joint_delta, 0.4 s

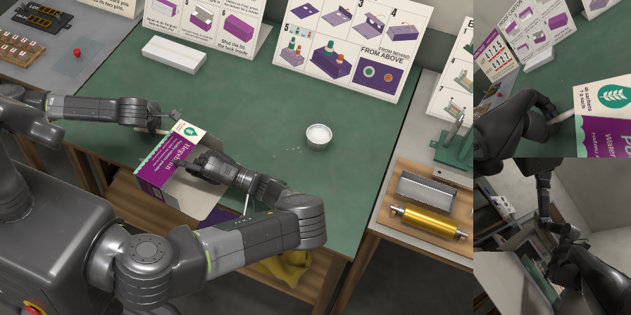R joints 73 39 -122 73 29 64 18, 439 -73 851, 19 82 -55, -25 58 78, 0, tips 32 78 95, 29 110 121, 5 40 64, -10 38 59, -22 37 54. L joints 63 26 -81 96 27 -89 91, 517 96 840, 0 0 -100, -93 -37 0, 9, tips 14 -34 124, 23 -57 125, 6 -58 125, -10 -42 56, -22 -42 51. Torso joints 311. Base. Camera -232 -493 1976, 54 24 -81, 42 -91 1

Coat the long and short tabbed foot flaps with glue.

R500500498499497494497500t500500501i499487504m500500500r500500500l500500500 L499508502503501504497491t503490497i499505498m500504498r500501501l501501501 B500500500
